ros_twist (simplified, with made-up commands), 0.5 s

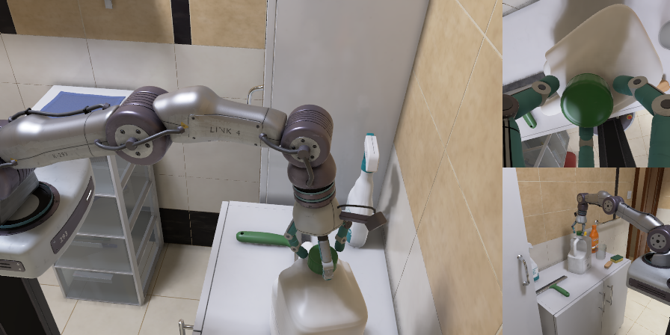R 605 -61 280, 20 -2 -98, -75 -65 -14, 54, tips 0 -34 123, 30 17 123, -28 16 122. Camera 532 -557 835, -7 79 -61, 99 10 2

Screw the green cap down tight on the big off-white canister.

twist: {linear: {x: -0.024, y: 0.004, z: 0.059}, angular: {x: 0.00, y: 0.00, z: 0.00}}
gripper: {position: 0.091}
thumb: {thumb_x: 0.000, thumb_y: -0.008, thumb_z: 0.002}
index: {index_x: 0.008, index_y: 0.003, index_z: 0.002}
middle: {middle_x: -0.011, middle_y: 0.008, middle_z: 0.001}
